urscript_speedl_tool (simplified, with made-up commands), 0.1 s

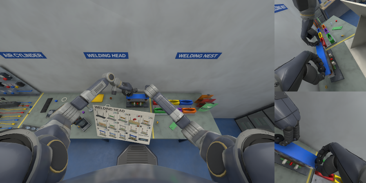R 80 647 427, 0 100 0, 9 0 100, 20, tips 16 30 124, 24 65 125, 6 65 124, -10 40 62, -21 39 55. L -77 648 428, -1 100 0, -99 -1 -16, 22, tips 14 -30 123, 24 -67 125, 6 -67 125, -10 -40 65, -21 -39 58. Base. Head 0 54. Camera 821, 0 81 58, 100 0 0

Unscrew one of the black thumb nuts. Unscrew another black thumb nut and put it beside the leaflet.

right: speedl(in_tool([0.000, 0.000, 0.000, 0.01, 0.00, -1.79]), a=5)
right: rq_move(240)
right: set_thumb([0.000, 0.000, 0.000])
right: set_index([0.000, -0.013, 0.001])
right: set_middle([0.000, 0.000, 0.000])
right: set_ring([0.000, 0.000, 0.000])
right: set_little([0.000, 0.000, 0.000])
left: speedl(in_tool([-0.004, -0.005, -0.001, -0.01, 0.01, -1.81]), a=5)
left: rq_move(237)
left: set_thumb([0.001, -0.017, -0.008])
left: set_index([-0.004, 0.022, -0.008])
left: set_middle([0.000, 0.015, -0.005])
left: set_ring([0.000, 0.003, -0.013])
left: set_little([0.003, -0.001, -0.018])
set_base([0.000, 0.000, 0.00])
set_head([0.00, 0.00])
